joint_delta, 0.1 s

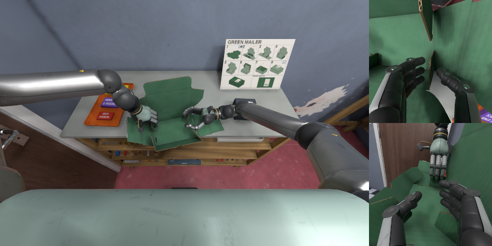R joints 53 38 -81 75 -31 58 106, 506 -10 904, -20 98 -6, 94 21 27, 36, tips 0 -27 145, 23 26 146, 0 27 146, -23 28 146. L joints 92 49 -108 115 -61 -9 70, 499 179 889, 16 -18 -97, -10 97 -20, 23, tips 0 21 145, 23 -20 147, 0 -20 147, -23 -19 147. Torso joints 753. Base. Head 0 57. Camera 125 0 1466, 54 0 -84, 0 -100 0

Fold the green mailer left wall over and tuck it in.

R498498499496498503503501t500500500i500500500m500499500r500498500 L486500496493513489490499t500500500i500500500m500500500r500500500 B500500500
